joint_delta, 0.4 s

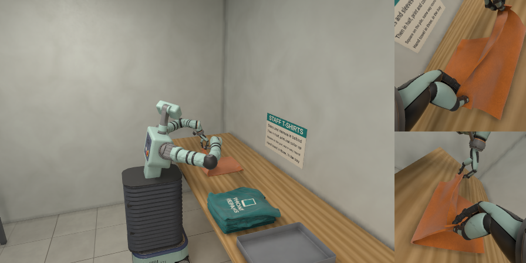R joints 77 75 -52 125 114 -67 21, 444 -126 137, -4 3 -100, 41 91 1, 0, tips 13 39 102, 21 48 105, 3 42 102. L joints 82 66 -51 129 108 -104 88, 446 135 136, -20 9 -98, -89 40 22, 0, tips 14 -34 103, 17 -47 104, 4 -46 104. Torso joints 165. Base. Camera -211 -1861 960, 28 91 -31, 96 -29 -1

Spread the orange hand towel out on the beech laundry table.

R514535515568504498532500t503516492i496486494m500498499 L489531544571519508494500t502481491i500513494m500505498
